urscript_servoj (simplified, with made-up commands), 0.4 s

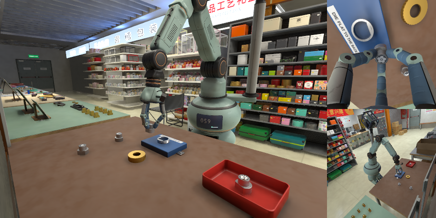R joints 20 28 111 6 27 43, 445 -173 87, 12 -4 -99, 37 -93 8, 20, tips 0 -18 146, 16 9 146, -15 9 146. Torso joints 274. Base. Camera 1007 132 280, -90 -39 -20, -40 92 -1
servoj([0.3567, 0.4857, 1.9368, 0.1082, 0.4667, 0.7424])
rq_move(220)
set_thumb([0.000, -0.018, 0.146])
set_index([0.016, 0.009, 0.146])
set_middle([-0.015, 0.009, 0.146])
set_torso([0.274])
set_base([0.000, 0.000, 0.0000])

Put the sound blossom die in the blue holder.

servoj([0.2521, 0.5227, 1.8900, 0.0691, 0.6014, 0.7978])
rq_move(246)
set_thumb([0.000, -0.004, 0.140])
set_index([0.000, -0.001, 0.137])
set_middle([0.000, 0.000, 0.138])
